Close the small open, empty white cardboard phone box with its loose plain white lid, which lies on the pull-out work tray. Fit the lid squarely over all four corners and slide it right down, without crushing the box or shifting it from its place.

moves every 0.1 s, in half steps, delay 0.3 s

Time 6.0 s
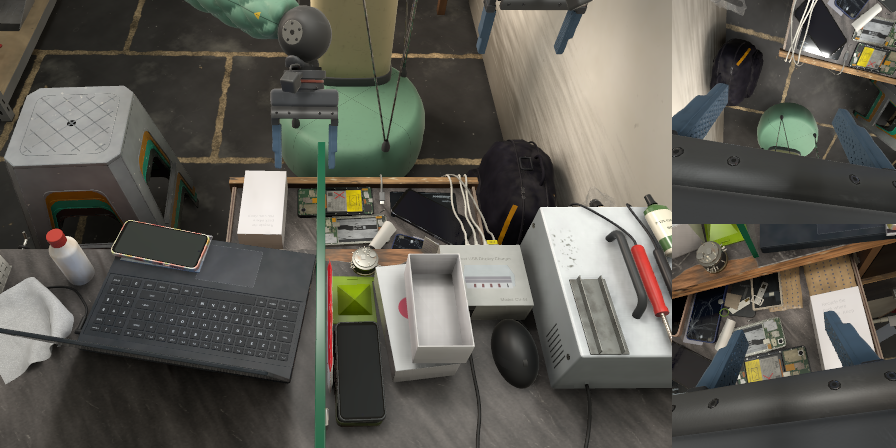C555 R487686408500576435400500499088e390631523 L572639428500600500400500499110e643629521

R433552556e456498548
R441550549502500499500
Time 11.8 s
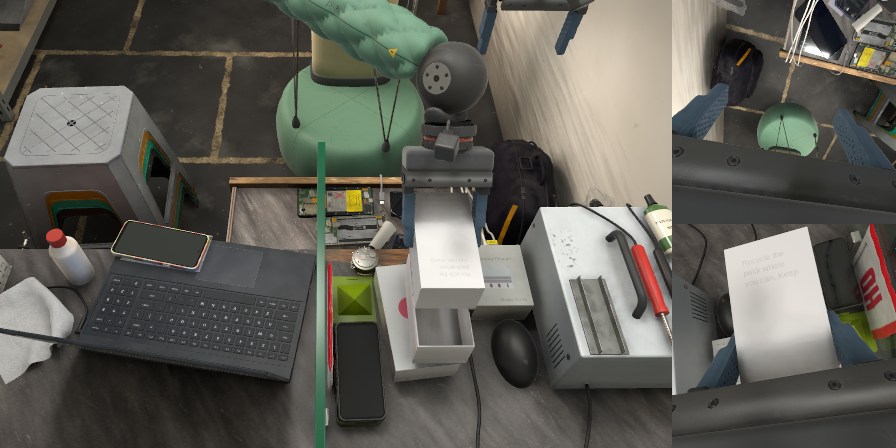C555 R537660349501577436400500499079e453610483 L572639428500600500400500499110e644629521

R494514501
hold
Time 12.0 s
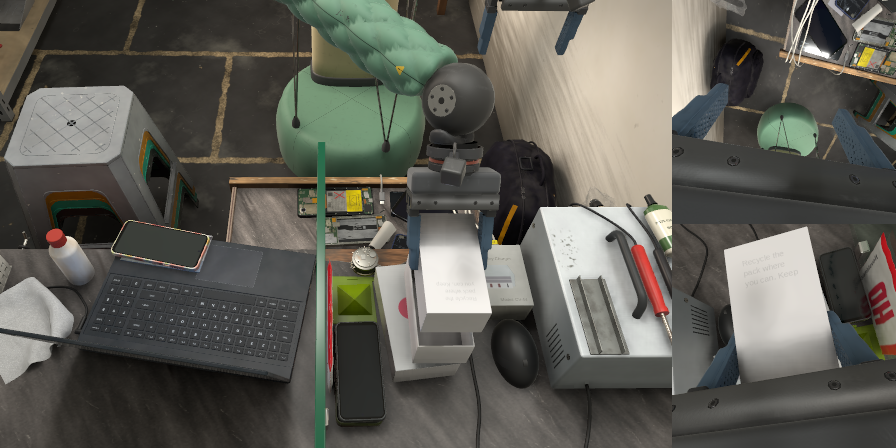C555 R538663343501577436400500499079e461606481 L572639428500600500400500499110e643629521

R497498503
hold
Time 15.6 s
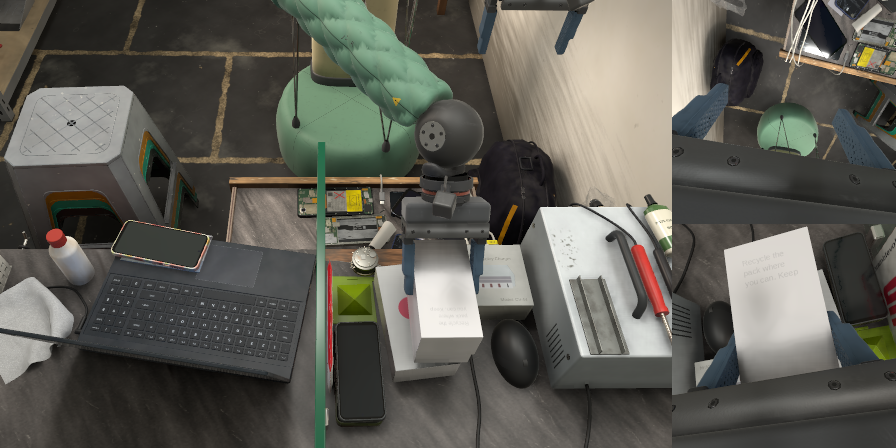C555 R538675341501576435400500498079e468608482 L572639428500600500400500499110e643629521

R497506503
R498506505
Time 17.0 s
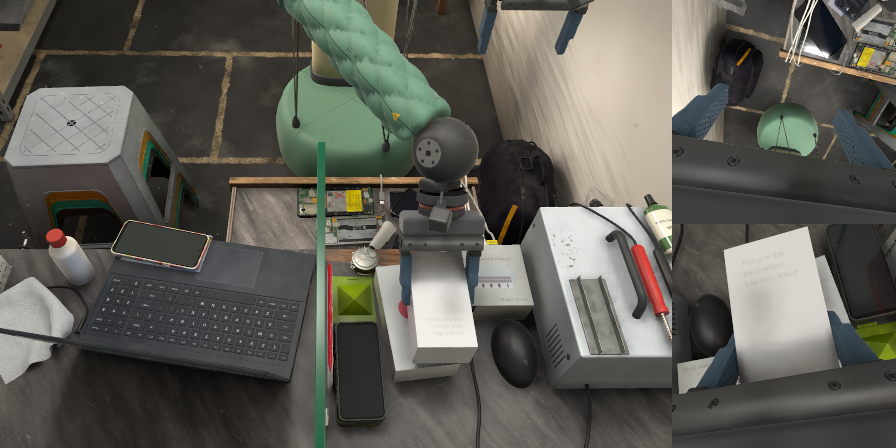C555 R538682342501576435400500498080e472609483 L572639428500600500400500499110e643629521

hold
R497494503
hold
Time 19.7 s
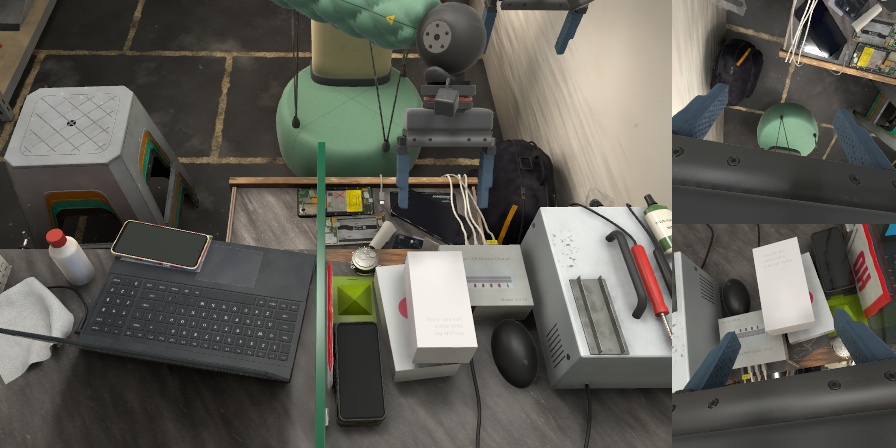C555 R538655364501576436400500498098e445616487 L572639428500600500400500499110e643629521

R497496503
R497496503
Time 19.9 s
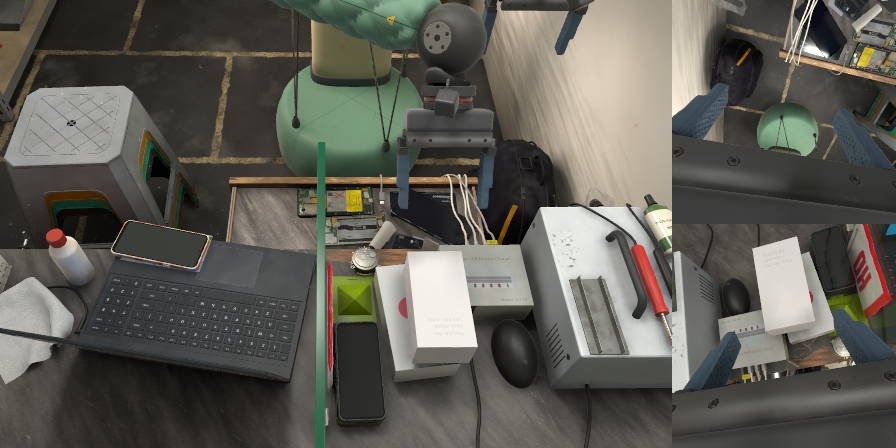C555 R538655364501576436400500498098e445616488 L572639428500600500400500499110e643629521

R497496503
hold
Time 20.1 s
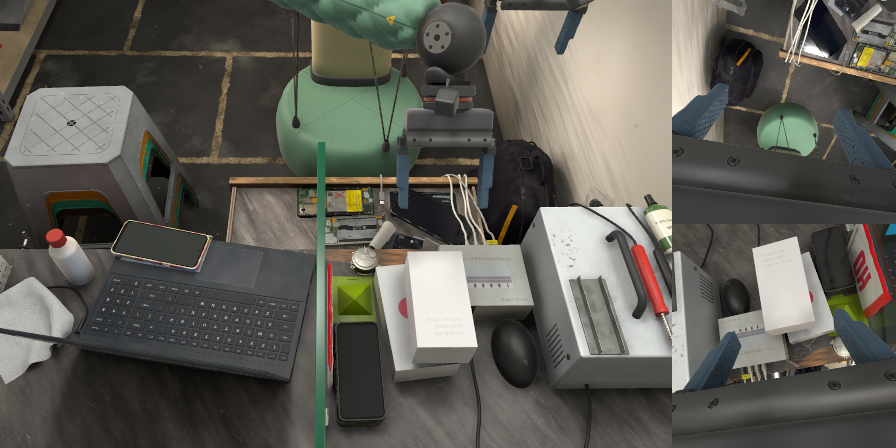C555 R538655364501576436400500498098e445617488 L572639428500600500400500499110e643629521

hold
hold
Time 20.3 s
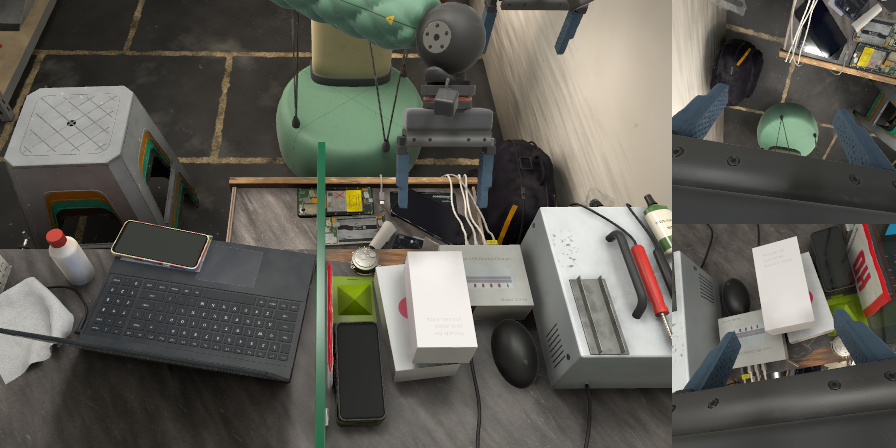C555 R537655364501576436400500498098e445617488 L572639428500600500400500499110e643629521

hold
hold
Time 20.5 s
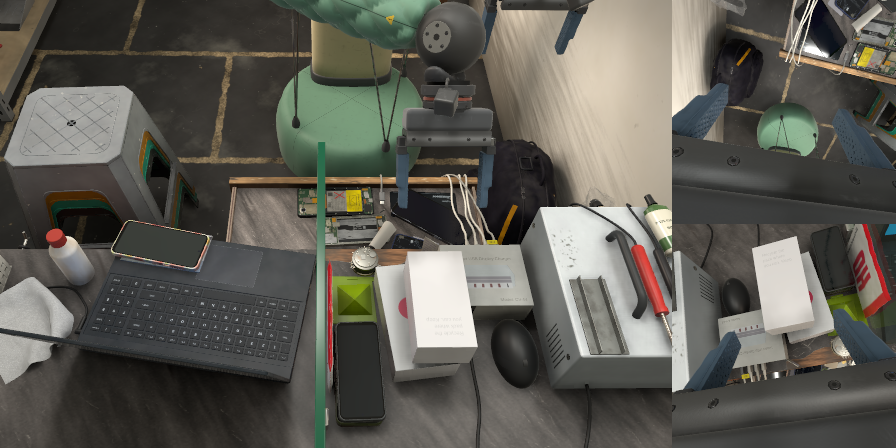C555 R537655364501576436400500498098e445617488 L572639428500600500400500499110e643629521

done
